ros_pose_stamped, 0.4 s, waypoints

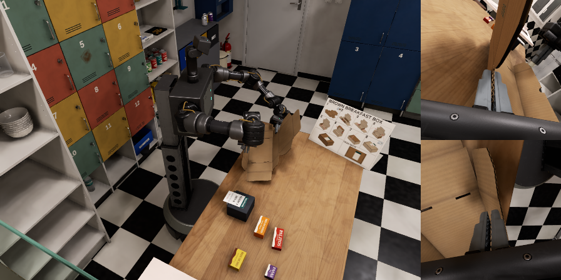R 380 -104 102, -7 19 -98, -100 -2 6, 4. L 560 132 82, -5 -99 -16, -91 -2 42, 3. Base. Camera 474 -1444 1305, -18 75 -64, 98 20 -3
right_pose: {position: {x: 0.3805, y: -0.1036, z: 0.1016}, orientation: {x: -0.709, y: 0.698, z: 0.089, w: 0.044}}
right_gripper: {position: 0.0041}
left_pose: {position: {x: 0.5600, y: 0.1320, z: 0.0824}, orientation: {x: 0.631, y: -0.423, z: 0.336, w: 0.556}}
left_gripper: {position: 0.0025}
base: {forward: 0.0000, left: 0.0000, turn_left: 0.000}

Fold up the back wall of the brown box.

right_pose: {position: {x: 0.3709, y: -0.1850, z: 0.0877}, orientation: {x: -0.680, y: 0.668, z: 0.244, w: 0.179}}
right_gripper: {position: 0.0000}
left_pose: {position: {x: 0.5524, y: 0.1303, z: 0.0622}, orientation: {x: 0.547, y: -0.533, z: 0.457, w: 0.455}}
left_gripper: {position: 0.0004}
base: {forward: 0.0001, left: 0.0000, turn_left: -0.001}
